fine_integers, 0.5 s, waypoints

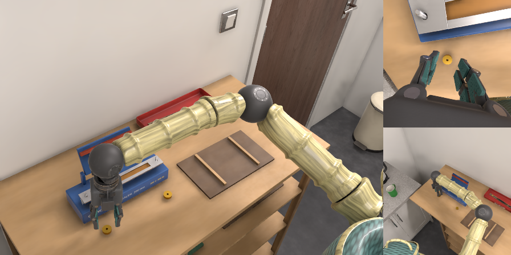R 742 196 68, 1 6 -100, -68 -73 -5, 46. Base. Camera 249 663 1054, 35 -64 -68, -83 -55 9
74153,19564,6754,-28714,11233,130,4603,0,0,0

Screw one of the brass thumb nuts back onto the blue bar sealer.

74042,19730,4354,-30448,7504,-18,4604,48,2,-3
